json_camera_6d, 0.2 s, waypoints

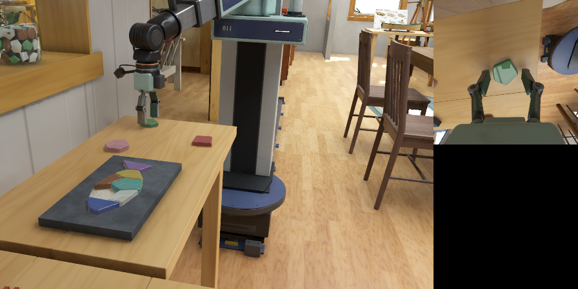R -200 -81 1108, -4 93 36, 32 -33 89, 63. Camera 357, 4 -93 -36
{"arm": {"position": [-0.200, -0.081, 1.108], "rotation": [-0.946, -0.154, 0.284, 0.320, -0.333, 0.887], "gripper": 0.063}}

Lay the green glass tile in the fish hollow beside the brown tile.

{"arm": {"position": [-0.200, -0.076, 1.110], "rotation": [-0.946, -0.154, 0.284, 0.320, -0.334, 0.887], "gripper": 0.063}}
